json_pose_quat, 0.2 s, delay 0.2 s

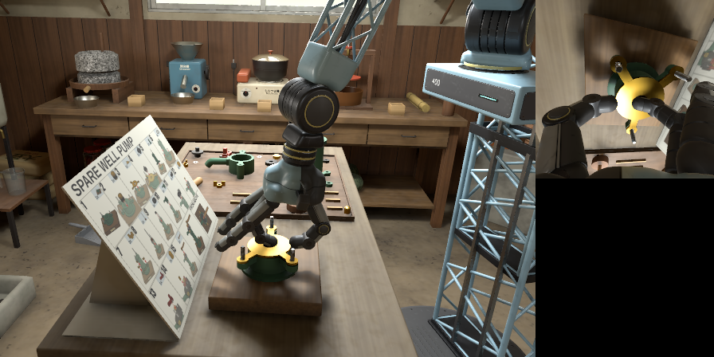R 662 268 953, 12 -3 -99, 98 -16 12, 22, tips 0 -24 157, 30 117 164, 0 21 161, -30 116 163. Base. Camera 859 985 1392, -21 -90 -37, -98 21 2
{"arm": {"position": [0.662, 0.268, 0.953], "rotation": [0.049, 0.761, 0.645, 0.037], "gripper": 0.022, "thumb": [0.000, -0.024, 0.157], "index": [0.030, 0.117, 0.164], "middle": [0.000, 0.021, 0.161], "ring": [-0.030, 0.116, 0.163]}, "base": [0.000, 0.000, 0.000]}

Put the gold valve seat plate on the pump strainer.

{"arm": {"position": [0.662, 0.268, 0.952], "rotation": [0.050, 0.762, 0.645, 0.037], "gripper": 0.026, "thumb": [0.000, -0.026, 0.157], "middle": [0.000, 0.024, 0.161], "ring": [-0.030, 0.116, 0.164]}}
